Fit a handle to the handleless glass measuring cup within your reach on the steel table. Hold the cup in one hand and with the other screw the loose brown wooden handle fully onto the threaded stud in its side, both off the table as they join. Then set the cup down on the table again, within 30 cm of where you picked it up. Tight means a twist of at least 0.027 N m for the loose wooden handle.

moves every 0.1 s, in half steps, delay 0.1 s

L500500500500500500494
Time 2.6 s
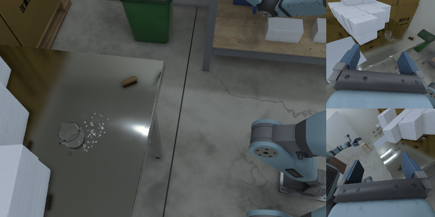C560 R486625430455507411417533544094e585683457 L490641259424518562564512576094e584631150

R497512492504502497500 L502502514504498497500
R489528481511504494493 L505502534509492495483
R482546470521508489500 L508504559517488494500
R476562459526512486496 L511508581523484491488
R473570453528514484500 L515508595525482488500
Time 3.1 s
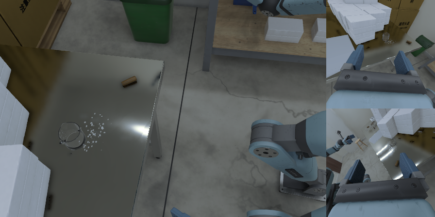C560 R483634424451523416422532554083e586683459 L491642271419515557558500582065e576656159

R473572453530514484496e498496502 L516508599526480486489e436670632
R475572455532512483500e492494499 L516508601526480486500e445656651
R475572455530512484495 L516508599526480486490e456634662
R473572455530514484500 L515506595527482488500e468608660
R475572455530514484496 L515508589525484488496e483586650
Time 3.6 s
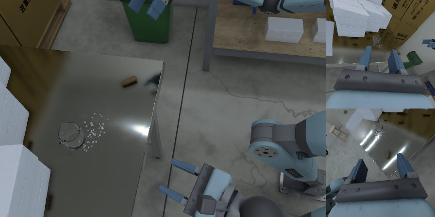C560 R476652412448550431433527570074e585681459 L495644296412514546542475587044e563690191

R475570455530514484500 L512506571519486491500
R475570455532514483496 L509504551515490494500
R475570455532512483500 L506504529525492488500
R478568457530512484496 L501502510542492480500
R478566459528512484500 L500500502559492475500e554544569
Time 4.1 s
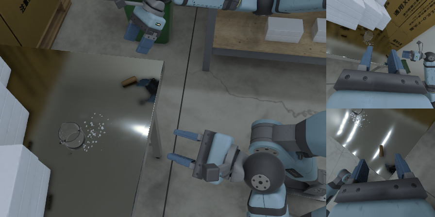C560 R469672400451575456446513583062e577680455 L498645311409514539528451583040e562706222

R478562461528512484500 L500500500571490472500
R483552466524510486500 L500500498570488470500
R488538475517508492500 L500500498565490473500e562528584
R494520487510504497500 L500500500544494482500
R497508494504502497497
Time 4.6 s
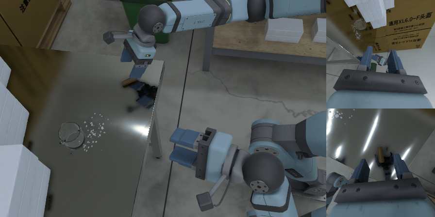C560 R464686391457588478455500589062e568679447 L498645311409514539503408539040e578717243

R500502498502500500497
R500500500500500500500 L500500500500500500500
hold
hold
R498502498500500500493
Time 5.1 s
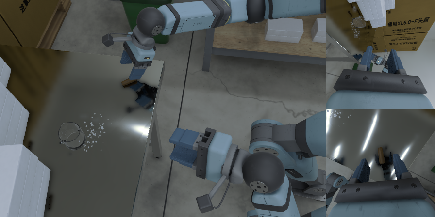C560 R464687391457588479456500590059e567678446 L498645311409514539501406535040e581718246

R482514490
R467526482500500500489
R459536480e479506463
R459538482500500500497
R474536488
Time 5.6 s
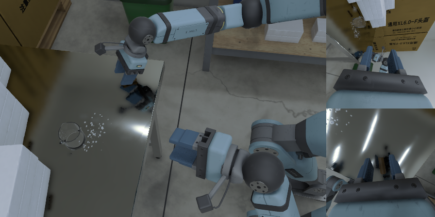C560 R456694387458588479456500590038e562679439 L498645311409514539501407536040e581717246

R491528495
R500516498
hold
hold
hold
hold
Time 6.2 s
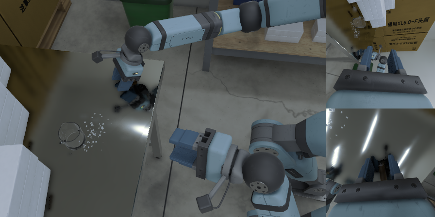C560 R455698386458588479456500590038e562680437 L498645311409514539501407536040e581717246

hold
R500500500500500500472
hold
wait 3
R500500502500500500495
R500486500 L499500506504498499500
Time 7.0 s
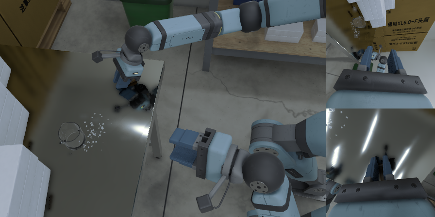C560 R455698386458588479456500590014e562680437 L498645311409514539501407536040e581717246

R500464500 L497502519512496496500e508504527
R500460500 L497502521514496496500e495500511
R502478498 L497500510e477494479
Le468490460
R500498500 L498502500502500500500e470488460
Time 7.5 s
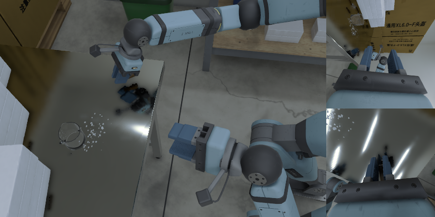C560 R455691386458588479456500590014e561678438 L497645314408512538499404529040e579717247

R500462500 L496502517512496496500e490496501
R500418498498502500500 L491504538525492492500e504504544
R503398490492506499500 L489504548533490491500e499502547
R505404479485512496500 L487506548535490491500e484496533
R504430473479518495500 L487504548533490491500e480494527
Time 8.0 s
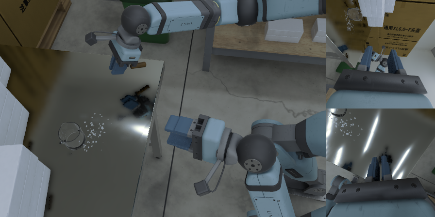C560 R455674384457587477459504591008e556672438 L495646322407510534492401509040e575716251

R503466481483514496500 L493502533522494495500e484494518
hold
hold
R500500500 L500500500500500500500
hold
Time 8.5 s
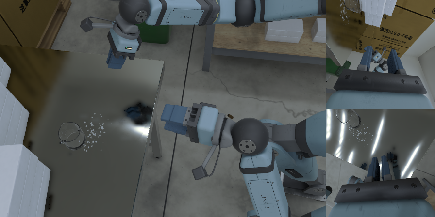C560 R456668381457586472466513593008e555672436 L493647327406509532489401496040e573715254

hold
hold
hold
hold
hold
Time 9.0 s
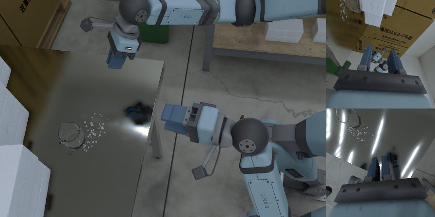C560 R456667381457586472466513593008e555672436 L493647328406509532489401495040e573715254

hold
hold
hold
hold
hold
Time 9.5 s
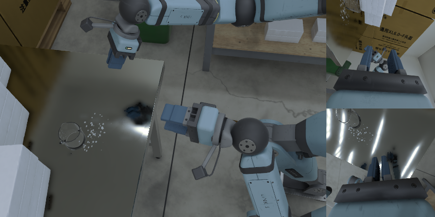C560 R456667381457586472466513593008e555672436 L493647328406509532489401496040e573715254

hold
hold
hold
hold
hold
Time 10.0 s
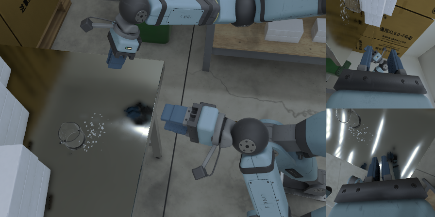C560 R456667381457586472466513593008e555672436 L493647328406509532489401496040e573715254

R505502523502504500505
R511506551502508500500
R515510579504510501500
R520512596504514501504
R523514604506516501500e548508554
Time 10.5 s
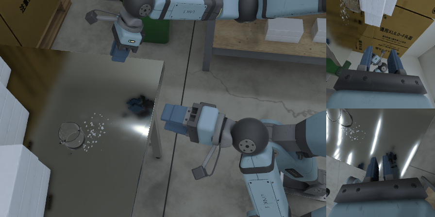C560 R458669391456586476471511595013e559672442 L493647328406509532489401496040e573715254

R523514606506516501504e547506550
R521516606506516501500e549502550
R521518606506514501504e549500550 L500500500
R525528604506514501500e553502547
R528536597506516501500e557506543
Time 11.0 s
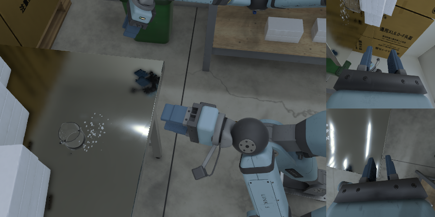C560 R464673421452587488485506599025e573674457 L493647327406509532489401496040e573715254

R530552587504514501500e559510534
R531566576504512499504e560516528
R533582560504510499500
R532592542504508499500
R532598524502506500500
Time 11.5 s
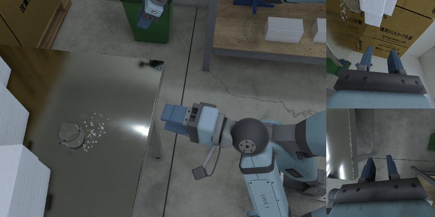C560 R473692444451587498498501600029e592678466 L493647327406509532489401496040e573715254

R530602512502504500500
R529604502500504500500
R528604496
R527604494500502500500
R529604492
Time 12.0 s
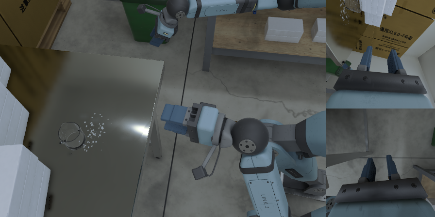C560 R481717446450587500502500600029e602685465 L493647327406509532489401496040e573715254

R531604494e531532477
R535600493500502498500
R540598494
R544598496502502500503
R550596497
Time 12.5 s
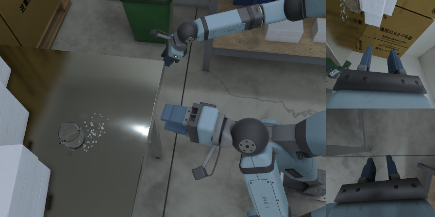C560 R490745444451587501503500600029e610693460 L493647327406509532489401496040e573715254

R554592496500502498505
R560588496
R564586497
R568582496
R572578496500500498505
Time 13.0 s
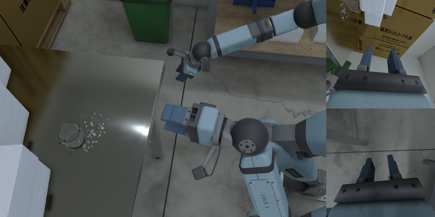C560 R506771444452588502504500600034e621698456 L493647327406509532489401496040e573715254

R578574497
R581570499500500500503
R585566500
R587564498500500498504
R589562500
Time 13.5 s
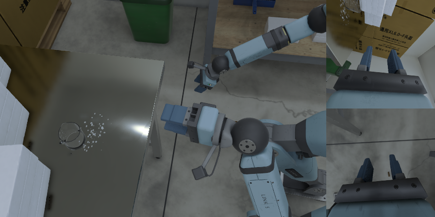C560 R530793443453588502504500600047e638701453 L493647327406509532489401496040e573715254

R589562500502500498503
R589562500
R587560500500500498503
R589560500
R589562498500500498503e544512470
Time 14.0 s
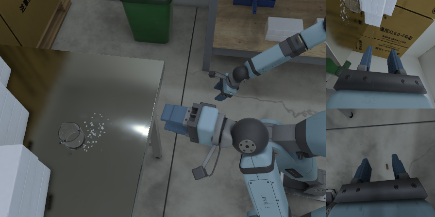C560 R552808443454589502504500600052e649702449 L493647327406509532489401496040e573715254

R589562498e546520453
R587560500500500498503e543520447
R585558500e535516451
R577552499e525512460
R559540500
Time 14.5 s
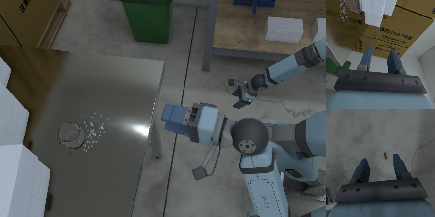C560 R576825442455590501504500600058e660706438 L493647327406509532489401496040e573715254

R540528500502502498500
R520514499
R506504499
hold
hold
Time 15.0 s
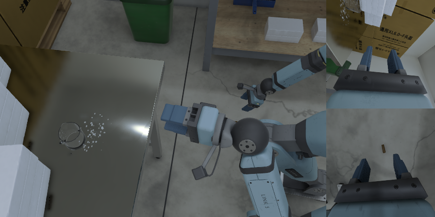C560 R586832442456590502505500600058e662707434 L493647327406509532489401496040e573715254

hold
R500508500e499508506 L500510500e498510500
R500522500e499520506 L500522500e498522500
R500528500e500528502 L500526500e498528500
R500520500e502520500 L500518500e498520500
Re500508500
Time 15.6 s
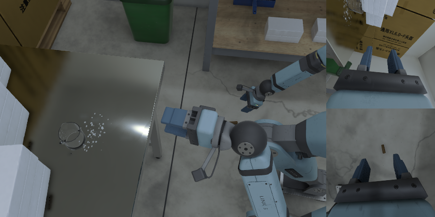C560 R586836442456590502505500600058e661712435 L493651327406509532489401496040e573720254

R500500500
hold
hold
hold
Le486496486
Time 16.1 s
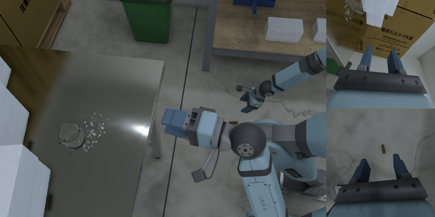C560 R585836442456590502505500600058e661712435 L493652327406509532489401496040e573720254

Le455482456
Le432470435
Le426460432
Le426454436
Le427448440
